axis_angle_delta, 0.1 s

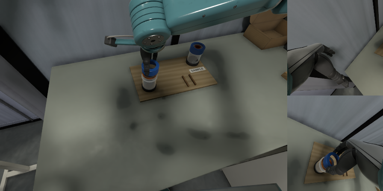R 517 -48 967, 0 0 -100, 96 -30 0, 53, tips 15 12 124, 22 79 125, 4 80 125. L 527 252 1263, 0 0 -100, -100 0 0, 96, tips 15 12 123, 21 -106 124, 4 -106 125. Camera 169 -5 1281, 57 -4 -82, -7 -100 0

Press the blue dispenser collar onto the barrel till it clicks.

right position: -0.1 0.0 -0.1; rotation: -0.21 0.98 0.03 0.2; gripper: 3.8; thumb: 0.3 4.1 -1.1; index: -0.1 -2.7 -0.6; middle: 0.0 -1.4 -0.3
left position: 0.0 0.0 0.0
